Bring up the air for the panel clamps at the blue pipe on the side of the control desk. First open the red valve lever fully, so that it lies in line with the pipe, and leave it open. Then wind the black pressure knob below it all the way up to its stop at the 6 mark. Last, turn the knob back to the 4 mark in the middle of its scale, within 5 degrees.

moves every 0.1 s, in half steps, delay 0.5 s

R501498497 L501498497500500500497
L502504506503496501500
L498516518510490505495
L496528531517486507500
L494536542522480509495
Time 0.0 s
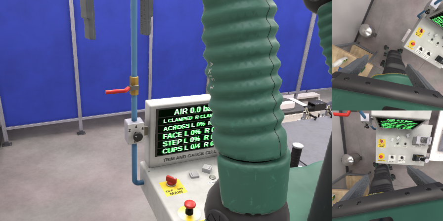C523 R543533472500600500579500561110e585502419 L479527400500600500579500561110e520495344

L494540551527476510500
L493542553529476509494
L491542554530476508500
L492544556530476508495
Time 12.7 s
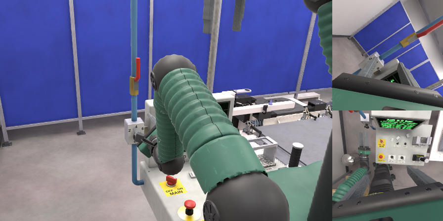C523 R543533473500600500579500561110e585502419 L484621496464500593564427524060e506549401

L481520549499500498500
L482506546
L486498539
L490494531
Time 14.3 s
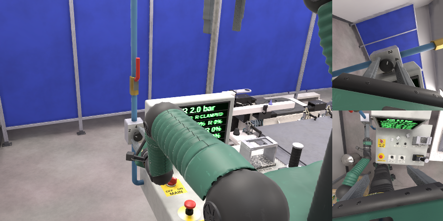C523 R543533473500600500579500561110e585502419 L478639512465500593547413518037e504574403

hold
hold
hold
L504492499493502522500
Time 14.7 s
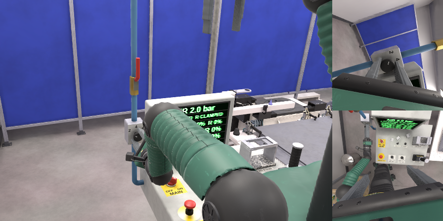C523 R543533473500600500579500561110e586502418 L478639512464500593547413518037e504574403

L504492499484502546500
L504492499476500570500
L504492499471500586500
L504492499466502597500
L504492499465502599500e537500508
L504492499465502599500e516502503
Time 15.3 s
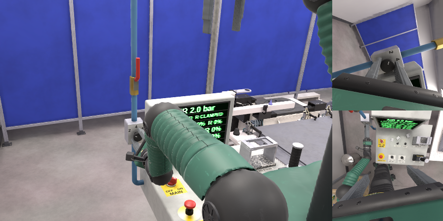C523 R542533473500600500579500561110e586502418 L478639512465501594555419521037e505573404

L504492499465502599500e509502501
L502492499465502599500e497504499
L502492499464502597500e498504501
L501492497468502590500e497502499
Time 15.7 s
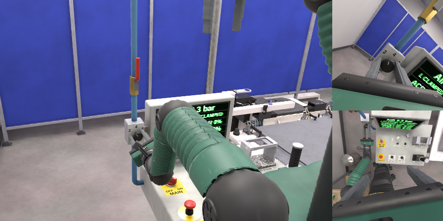C523 R543533473500600500579500561110e585502419 L478639512464501593590473534037e513572406

L501492497472502578500e497500499
L501492497478502558500e498502501
L501492497487502541500e499502498
L501492497493502522500
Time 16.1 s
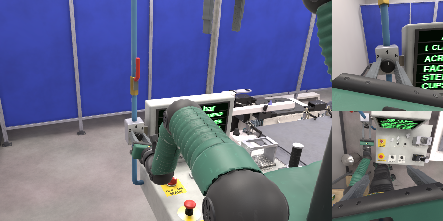C523 R543533473500600500579500561110e585502419 L478639512464500593583547532037e514573406

hold
hold
L501492497505500485500
L501492497514500468500
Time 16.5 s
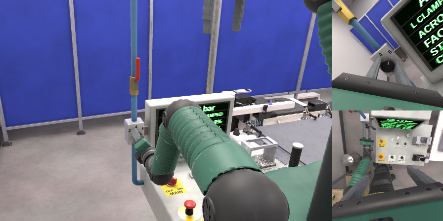C523 R543533473500600500579500561110e586502418 L478639512465500594546587517037e514573406

L501492497522500448500
L501492497526500434500
L501492497527500427500
L501492497527500427500
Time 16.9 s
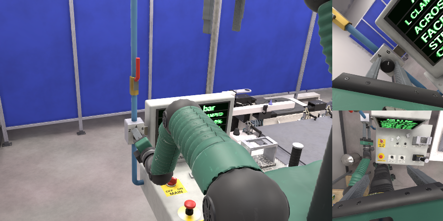C523 R543533473500600500579500561110e586502418 L478639512465501594545588516037e514572406

L501494497526500434500
L501494497522500442500
L501494497518500455500
L501494497513500470500
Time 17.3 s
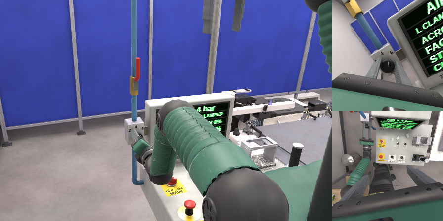C523 R543533473500600500579500561110e586502418 L478639512465500594575560528037e508573405

L503494497507500485500
hold
hold
L504494499500500500512
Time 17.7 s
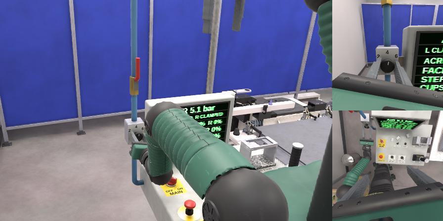C523 R543533473500600500579500561110e586502418 L478638512465501594593514535037e503574403

hold
L501496497
hold
L499500492500500500513
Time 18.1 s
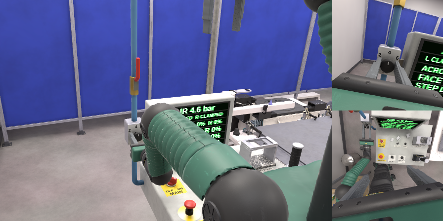C523 R542533473500600500579500561110e586502418 L478638512465500594594503535037e502574402

L509498471
L519496445500500500511
L529496418
L534496403
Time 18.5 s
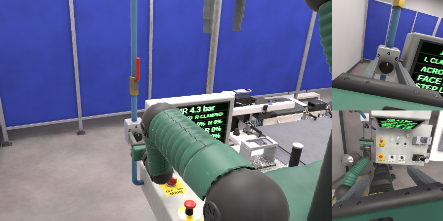C523 R543533472500600500579500561110e586502418 L478638512465500594594503535049e502574402

L532496410
L524496430
L512496462
L504498486
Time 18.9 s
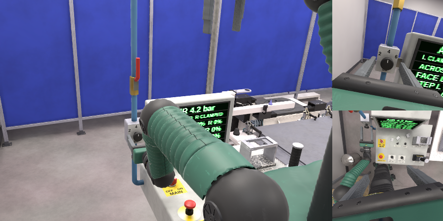C523 R543533473500600500579500561110e586502418 L481638504465501594594503535073e501568402

hold
hold
hold
hold
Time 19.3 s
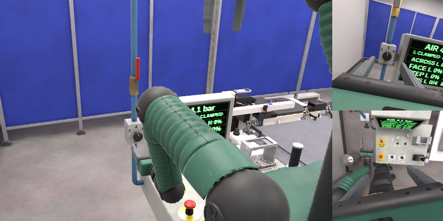C523 R543533472500600500579500561110e586502418 L487638488465501594594503535073e499563401

L501498497
L501500497
hold
hold
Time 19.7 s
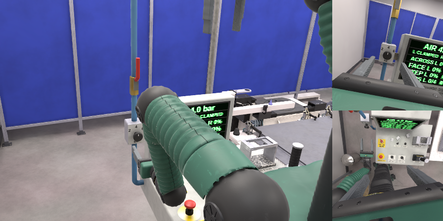C523 R543533473500600500579500561110e586502418 L487638487465500594594503535073e500564401

hold
hold
hold
hold
hold
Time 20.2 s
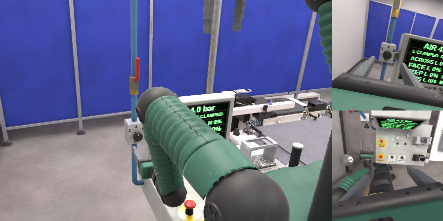C523 R543533473500600500579500561110e586502418 L487638487465500594594503535073e500564401

hold
hold
hold
hold
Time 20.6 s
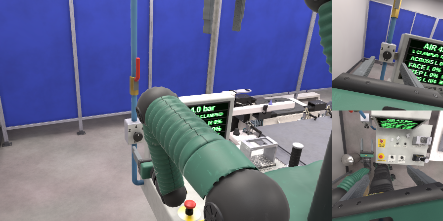C523 R543533473500600500579500561110e586502418 L487638487465500594594503535073e500564401

hold
hold
hold
hold
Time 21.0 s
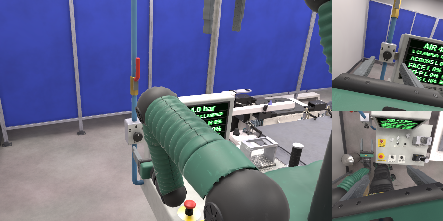C523 R543533473500600500579500561110e586502418 L487638487465500594594503535073e500564401

done
